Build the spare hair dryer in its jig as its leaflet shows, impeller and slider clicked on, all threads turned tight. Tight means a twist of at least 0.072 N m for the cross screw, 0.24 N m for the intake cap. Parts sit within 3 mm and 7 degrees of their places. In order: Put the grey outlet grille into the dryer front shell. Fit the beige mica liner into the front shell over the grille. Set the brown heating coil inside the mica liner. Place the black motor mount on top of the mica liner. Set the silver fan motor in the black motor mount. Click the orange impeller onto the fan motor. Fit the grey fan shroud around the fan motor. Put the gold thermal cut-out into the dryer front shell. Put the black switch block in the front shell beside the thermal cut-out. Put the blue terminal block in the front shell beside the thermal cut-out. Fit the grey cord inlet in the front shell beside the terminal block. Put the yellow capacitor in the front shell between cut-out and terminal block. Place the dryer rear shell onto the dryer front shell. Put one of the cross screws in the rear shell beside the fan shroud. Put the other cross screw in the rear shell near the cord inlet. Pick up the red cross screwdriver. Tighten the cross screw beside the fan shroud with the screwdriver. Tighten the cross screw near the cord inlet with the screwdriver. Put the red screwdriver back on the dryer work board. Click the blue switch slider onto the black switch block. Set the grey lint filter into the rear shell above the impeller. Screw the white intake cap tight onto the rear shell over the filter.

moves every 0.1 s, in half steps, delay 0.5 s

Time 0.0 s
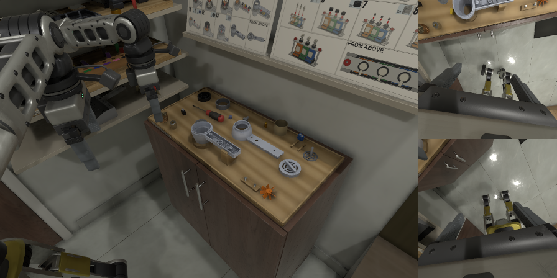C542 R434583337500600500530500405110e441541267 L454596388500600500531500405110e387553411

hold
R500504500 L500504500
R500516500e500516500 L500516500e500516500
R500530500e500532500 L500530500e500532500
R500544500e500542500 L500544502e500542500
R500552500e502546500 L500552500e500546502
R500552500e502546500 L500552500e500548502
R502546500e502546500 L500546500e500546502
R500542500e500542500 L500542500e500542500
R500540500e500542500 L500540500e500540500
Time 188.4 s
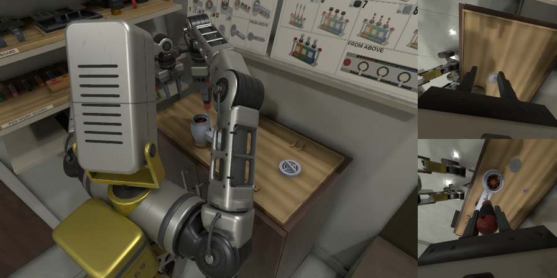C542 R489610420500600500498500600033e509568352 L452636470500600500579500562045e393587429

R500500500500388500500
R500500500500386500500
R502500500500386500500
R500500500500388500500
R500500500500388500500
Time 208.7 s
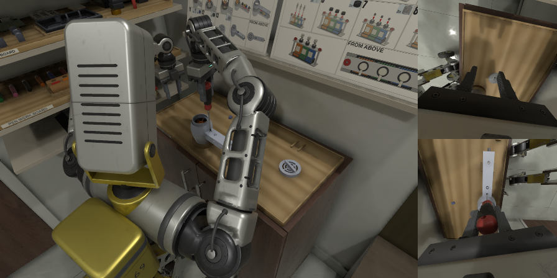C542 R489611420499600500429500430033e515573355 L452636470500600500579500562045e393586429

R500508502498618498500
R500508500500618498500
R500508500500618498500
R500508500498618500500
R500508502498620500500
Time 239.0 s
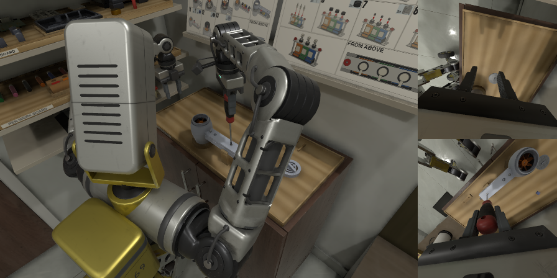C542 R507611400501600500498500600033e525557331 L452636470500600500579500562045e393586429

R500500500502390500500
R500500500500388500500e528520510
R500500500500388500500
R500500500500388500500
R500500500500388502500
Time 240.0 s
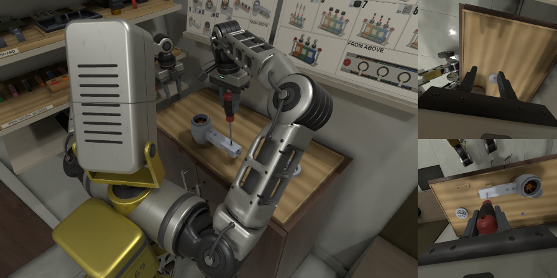C542 R507610400500600501417500556033e535565334 L452636470500600500579500562045e393586429

R500500500500388500500e512520512
R500500500500388502500
R500500500500386502500
R500500500500386500500e506518510
R500500500500388500500e498502502
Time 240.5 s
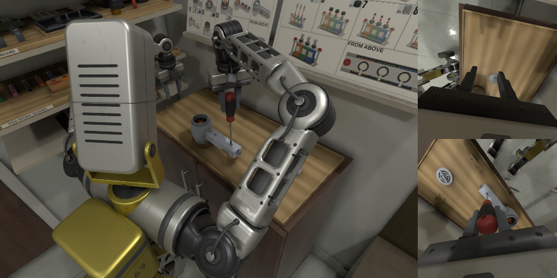C542 R507610400499600500410500457033e539572338 L452636470500600500579500562045e393586429

R498500498500388500500e496494498
R500500500500386500500e498498500
R500500500500386500500e498498500
R500500500500388500500e498500502
R500500500500396500500e500500500
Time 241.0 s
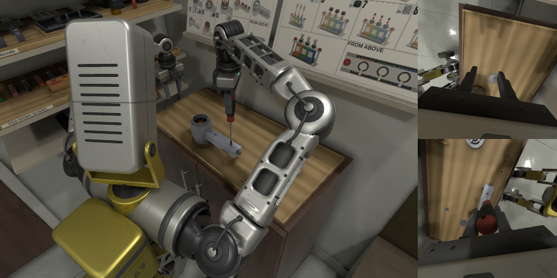C542 R507610400499600499492499400033e541576340 L452636470500600500579500562045e393586429

R500506500500432500500e500498498
R500512500
R500510500
hold
hold
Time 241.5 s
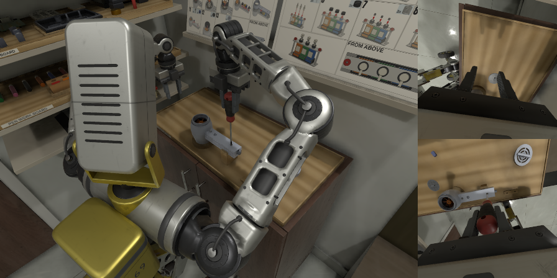C542 R507610400500600499582499443033e541575340 L452636470500600500579500562045e393586429

R500508500500548500500e496490492
R500508500500596500500e492480486
R500508502500616500500e490478486
R500508502500618500500e488478486
R500508502500618500500e488478486
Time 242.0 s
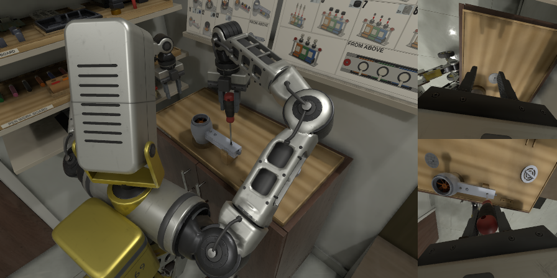C542 R507611400500600499592499460033e541575340 L452636470500600500579500562045e393586429

R500508502500618500500e486476486
R498508502500618500500e484476484
R498508502500618500500e482476484
R498508502500618500500e480476484
R498508502500618500500e478476484
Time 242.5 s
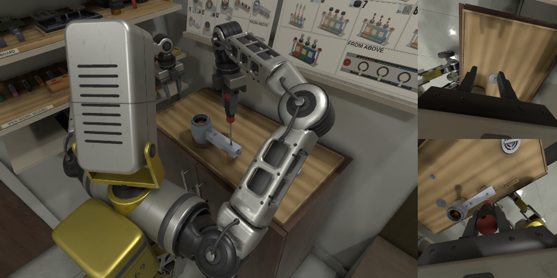C542 R507611400500600499519499402033e537569336 L452636470500600500579500562045e393587429

R498508502500618500500e476476486
R500508502500618500500e472476486
R500508502502618500500e470476486
R500508502502618500500e478484490
R498508502500618500500e490494496
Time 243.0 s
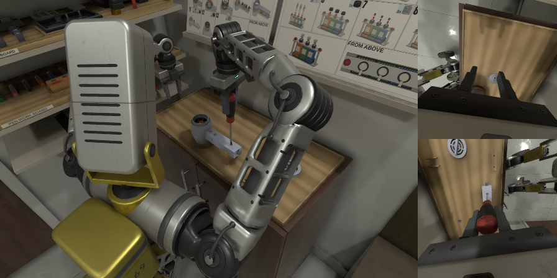C542 R507611400500600500423500436033e532562333 L452636470500600500579500562045e393586429

R500508502500618500500e498500500
R500508502500618500500e500500500
R500508502500618500500e502500500
R500508502500618500500e502502500
R500508502500618500500e500500500
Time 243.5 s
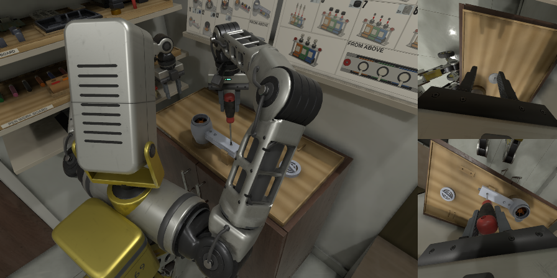C542 R507611400500600500407500537033e525557331 L452636470500600500579500562045e393586429

R500508502500620500500e498500500
R500506500500610500500e504502500
R500502500500558500500
R500496500500498500500
R500494502500444500500
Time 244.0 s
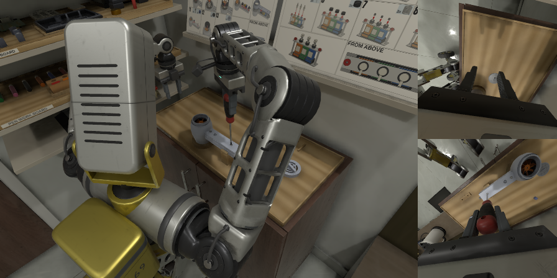C542 R507611400501600500487500599033e525557331 L452636470500600500579500562045e393586429

R500496500500408500500
R500500500500392500500
R500500500500388502500e526520508
R500500500500386502500
R500500500502386500500
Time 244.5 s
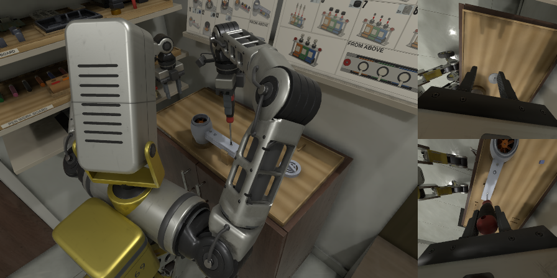C542 R507610400501600500516500599033e527558331 L452636470500600500579500562045e393586429

R500500500502388500500e520522510
R500500500500388500500
R500500500500388500500
R500500500500388500500
R500500500500386502500e514520512
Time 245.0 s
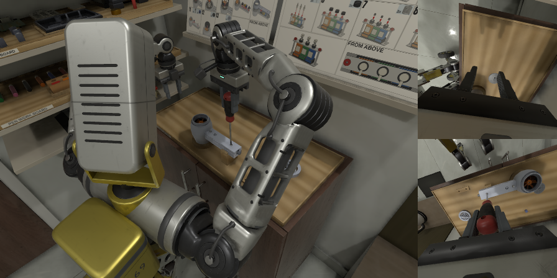C542 R507610400500600501423500564033e534564334 L452636470500600500579500562045e393586429

R500500500500386502500
R500500500500388500500
R500500500500388500500
R498500500500386500500
R498500500500386500500e502506504
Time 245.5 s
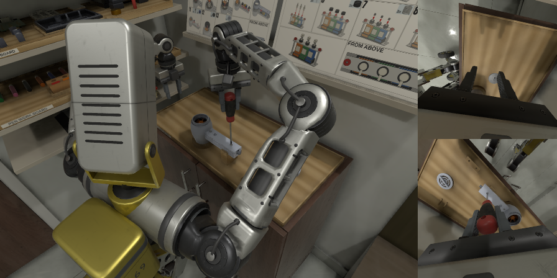C542 R507610400499600500406499466033e539571337 L452636470500600500579500562045e393586429

R500500498500388500500e498498500
R500498500500388500500e498496498
R500500500500386500500e498498500
R498500500500386500500e496496498
R500500500500388500500e498500500
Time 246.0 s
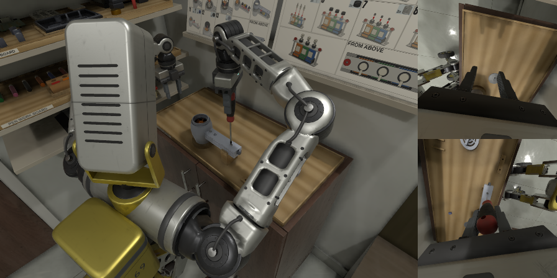C542 R507610400499600500482499402033e541576340 L452636470500600500579500562045e393586429

R500500500500396500500e498498498
R500506500500434500500
R500512500500474500500
hold
hold
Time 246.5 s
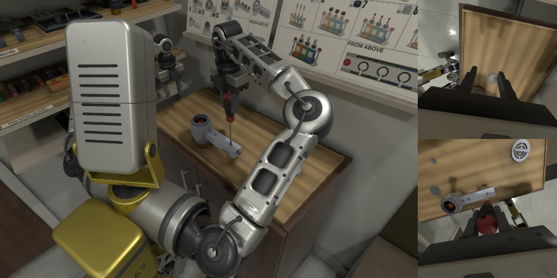C542 R507610400500600499576499435033e541575340 L452636470500600500579500562045e393587429

R500508500500548500500e498490494
R500508500500596500500e494480488
R500508502500616500500e490478486
R500508502498618500500e488478486
R500508502500618500500e488478486
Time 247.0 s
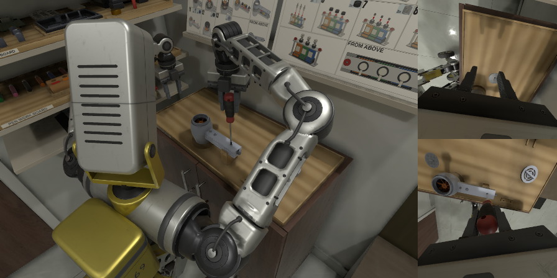C542 R507611400500600499592500461033e541576340 L452636470500600500579500562045e393587429

R498508500500618500500e488478484
R498508500500618500500e486478486
R498508502500618500500e484476486
R500508502500618502500e480476486
R500508502500618502500e478476486
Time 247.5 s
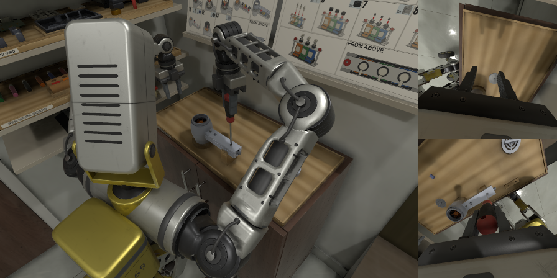C542 R507611400500600499519499402033e538569337 L452636470500600500579500562045e393586429

R498508502500618500500e476476486
R498508502500618500500e474476488
R498508502500618500500e470476488
R498508502500618500500e468478488
R498508502500618500500e482488492
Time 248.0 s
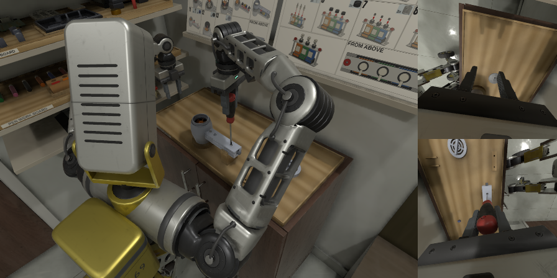C542 R507611400499600500423499436033e532563333 L452636470500600500579500562045e393587429

R500508502500620500500e498498498
R500508502500620500500e506502500
R500508502502618500500e502500498
R500508500502618500500e500500498
R500508502500618500500e500502500
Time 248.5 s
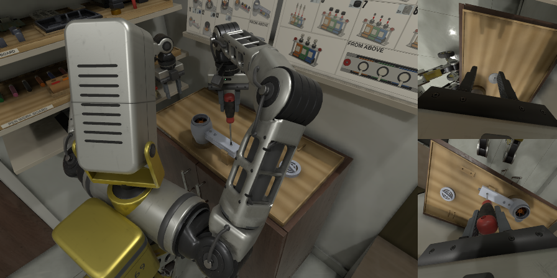C542 R507611400501600500407500537033e525557331 L452636470500600500579500562045e393586429

R500508502500618500500e500502502
R500506502500608500500e488494498
R500502500
R500496502500500500500
R500494502500444500500
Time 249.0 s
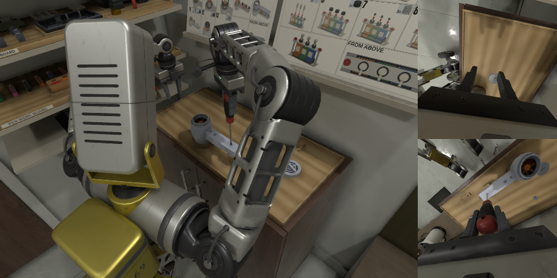C542 R507611400501600500488500599033e525557331 L452636470500600500579500562045e393586429

R500496500500406502500
R500500500500390502500e532520506
R502500500500388500500
R500500500502388500500
R500500500500388500500
